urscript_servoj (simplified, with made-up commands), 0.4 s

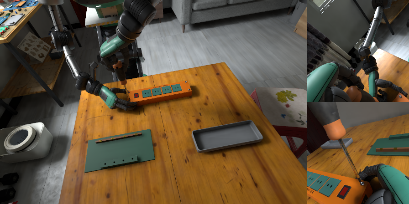R joints 14 13 -26 87 68 -42 4, 468 48 704, -20 81 -55, 97 24 0, 68, tips 15 6 124, 23 91 125, 7 89 125, -10 43 56, -22 42 51. L joints 101 39 -100 89 128 -62 -68, 492 47 900, 1 -5 -100, 28 96 -4, 24, tips 14 -27 124, 23 -66 125, 6 -67 126, -10 -43 56, -21 -38 54. Torso joints 217. Base. Camera 961 143 1237, -64 0 -77, 13 99 -10
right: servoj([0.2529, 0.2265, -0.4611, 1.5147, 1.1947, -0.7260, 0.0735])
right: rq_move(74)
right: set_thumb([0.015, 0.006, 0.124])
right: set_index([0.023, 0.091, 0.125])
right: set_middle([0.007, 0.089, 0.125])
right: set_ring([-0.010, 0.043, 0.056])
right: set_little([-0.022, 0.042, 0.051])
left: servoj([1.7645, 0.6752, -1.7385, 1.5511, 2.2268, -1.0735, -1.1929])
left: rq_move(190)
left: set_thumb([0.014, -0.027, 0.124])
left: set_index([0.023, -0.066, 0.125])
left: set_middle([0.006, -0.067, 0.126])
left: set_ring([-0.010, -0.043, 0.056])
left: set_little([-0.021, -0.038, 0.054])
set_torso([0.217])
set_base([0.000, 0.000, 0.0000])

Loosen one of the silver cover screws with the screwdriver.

right: servoj([0.2553, 0.2260, -0.4619, 1.5075, 1.2043, -0.7294, 0.0631])
right: rq_move(113)
right: set_thumb([0.016, 0.036, 0.120])
right: set_index([0.023, 0.075, 0.125])
right: set_middle([0.006, 0.073, 0.123])
right: set_ring([-0.010, 0.042, 0.056])
right: set_little([-0.021, 0.041, 0.051])
left: servoj([1.7155, 0.3077, -1.6929, 1.0531, 2.2658, -1.7242, -1.9960])
left: rq_move(230)
left: set_thumb([0.017, -0.054, 0.115])
left: set_index([0.022, -0.054, 0.121])
left: set_middle([0.006, -0.052, 0.120])
left: set_ring([-0.011, -0.043, 0.055])
left: set_little([-0.020, -0.038, 0.054])
set_torso([0.218])
set_base([0.000, 0.000, 0.0002])
